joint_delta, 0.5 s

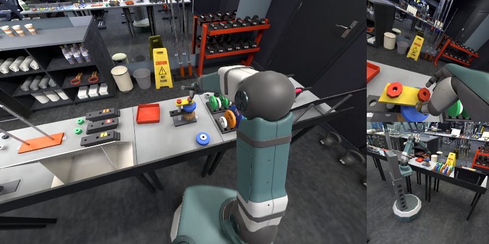R joints -23 28 100 13 24, 623 265 981, -2 25 -97, 100 7 0, 27, tips 15 18 124, 15 76 125, 7 44 74. Torso joints 599. Base. Head 11 53. Camera 13 188 1543, 60 12 -79, 19 -98 0

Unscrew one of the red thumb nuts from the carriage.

R500502500498499491t500506500i500494500m500500500 B500500500
